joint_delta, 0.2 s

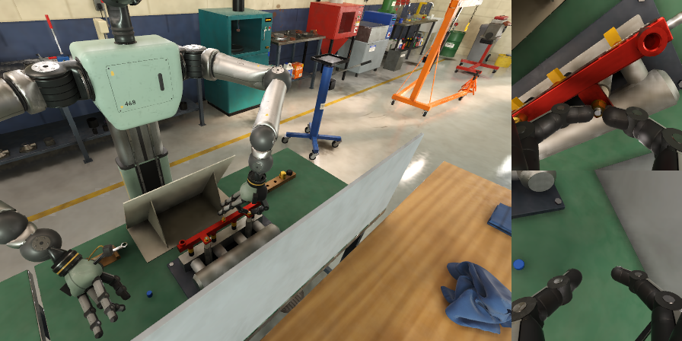R joints 81 76 -117 109 -8 -7 125, 578 -315 141, 64 39 -66, 77 -38 52, 30, tips 0 -25 144, 23 102 129, 0 23 146, -23 101 131. L joints 89 29 -105 88 -72 6 20, 546 138 140, -7 -10 -99, 62 78 -12, 7, tips 0 15 129, 23 -98 133, 0 -11 130, -23 -103 128. Torso joints 871. Base. Camera 1022 -284 833, -58 54 -61, 65 76 5

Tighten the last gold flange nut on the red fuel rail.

R501500500500499500501501t500499500i500500500m500500500r500503497 L534465441480515541245493t500497498i500496497m500506498r500500500 B500500500
